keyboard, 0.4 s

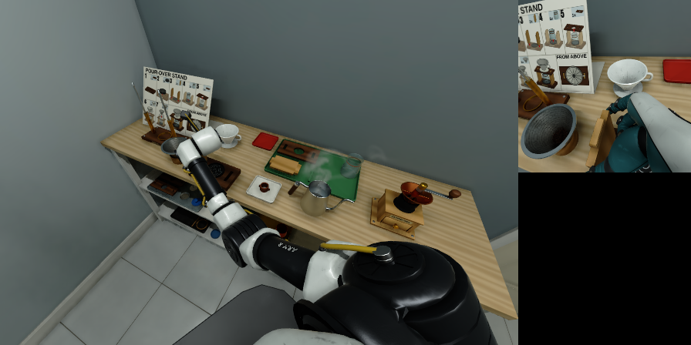R -240 501 607, -67 72 21, 43 14 89, 62, tips 13 -4 125, 16 101 125, 7 44 63, -10 43 56, -22 42 51. Base. Head -35 44. Camera 630, 2 73 69, 100 -3 0

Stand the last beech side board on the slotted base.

> z9 thumb 1 -2 -1 index -1 1 -1 middle 0 -1 8 ring 0 -2 6 little 1 -2 5
